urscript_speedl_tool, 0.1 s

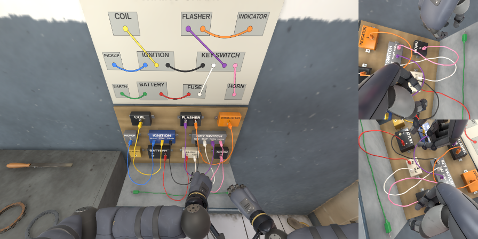R 231 631 290, 16 74 65, -63 -44 65, 10, tips 15 29 124, 15 64 126, 6 43 74, -10 40 66, -22 39 60. L 61 569 291, -31 81 50, -68 18 -71, 9, tips 15 -29 124, 15 -64 125, 6 -43 74, -10 -40 66, -21 -39 60. Base. Head 0 39. Camera 741, 0 62 78, 100 0 0

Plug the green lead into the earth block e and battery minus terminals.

speedl(in_tool([0.013, -0.031, 0.016, 0.45, -0.28, 0.47]), a=5) # right
rq_move(230) # right
set_thumb([0.000, 0.000, 0.000]) # right
set_index([0.000, 0.000, 0.000]) # right
set_middle([0.000, 0.000, 0.000]) # right
set_ring([0.000, 0.000, 0.000]) # right
set_little([0.000, 0.000, 0.000]) # right
speedl(in_tool([-0.077, 0.140, 0.128, -0.49, -0.13, -0.40]), a=5) # left
rq_move(231) # left
set_thumb([0.000, 0.000, 0.000]) # left
set_index([0.000, 0.000, 0.000]) # left
set_middle([0.000, 0.000, 0.000]) # left
set_ring([0.000, 0.000, 0.000]) # left
set_little([0.000, 0.000, 0.000]) # left
set_base([0.000, 0.000, 0.00])
set_head([0.00, 0.00])
